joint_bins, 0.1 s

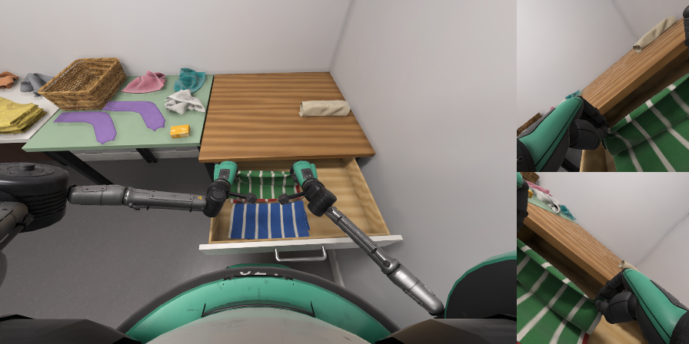R joints -1 30 -31 106 -27 -34 57, 484 -140 783, 45 5 -89, 88 10 46, 0, tips 18 43 123, 21 56 127, 4 48 123, -13 47 122, -28 49 109. L joints 63 39 -112 104 -22 -66 114, 484 93 784, 46 -4 -89, -89 6 -46, 0, tips 14 -49 121, 19 -58 127, 3 -52 124, -12 -48 122, -28 -50 109. Torso joints 305. Base. Head 0 52. Camera 103 0 1349, 57 0 -82, 0 -100 0

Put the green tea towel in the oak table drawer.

125 127 129 127 123 130 130 0 128 128 128 128 128 128 128 128 128 128 128 128 128 128 128 125 128 127 128 125 127 130 1 128 128 128 128 128 128 128 128 128 128 128 128 128 128 128 128 128 128 128 128 128
